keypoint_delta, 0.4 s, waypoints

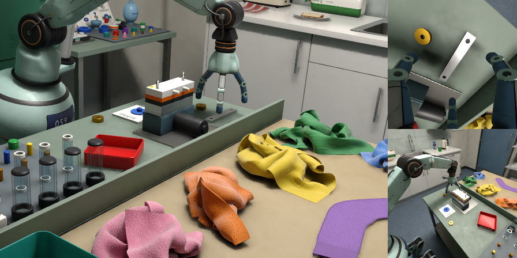R 113 514 1578, 0 100 -1, 81 -1 -58, 141, tips 0 -79 147, 68 39 147, -68 39 147. Base. Camera 570, 2 36 93, 100 -6 0

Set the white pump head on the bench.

R472430477530500479474500520t500514500i482490500m518490500 B500501500
